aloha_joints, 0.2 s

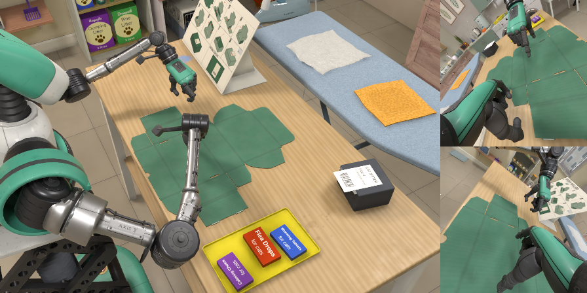R joints 64 36 -59 107 73 -69 -11, 470 -8 65, 1 0 -100, 33 95 0, 72, tips 15 -12 123, 15 105 124, 6 44 74, -10 40 67, -21 39 60. L joints 46 36 -18 87 77 -90 -49, 547 222 65, 0 -5 -100, -34 94 -5, 28, tips 16 -17 110, 16 -76 108, 6 -44 74, -10 -40 66, -21 -39 59. Torso joints 234. Base. Camera 131 -896 1026, 31 63 -71, 88 -47 -3
[0.805, 0.632, -0.308, 1.511, 1.337, -1.574, -0.854, 0.29, 0.016, -0.017, 0.110, 0.016, -0.076, 0.108, 0.006, -0.044, 0.074, -0.010, -0.040, 0.066, -0.021, -0.039, 0.059, 1.115, 0.636, -1.031, 1.869, 1.270, -1.207, -0.200, 0.75, 0.015, -0.012, 0.123, 0.015, 0.105, 0.124, 0.006, 0.044, 0.074, -0.010, 0.040, 0.067, -0.021, 0.039, 0.060, 0.234, 0.000, 0.000, 0.000]

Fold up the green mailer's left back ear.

[0.929, 0.501, -0.420, 1.262, 1.350, -1.606, -1.123, 0.31, 0.016, -0.016, 0.107, 0.016, -0.079, 0.108, 0.006, -0.044, 0.074, -0.010, -0.040, 0.066, -0.021, -0.039, 0.060, 1.051, 0.630, -1.064, 1.827, 1.273, -1.148, -0.314, 0.75, 0.015, -0.012, 0.123, 0.015, 0.106, 0.124, 0.006, 0.044, 0.075, -0.010, 0.040, 0.067, -0.021, 0.039, 0.059, 0.234, 0.000, 0.000, 0.000]
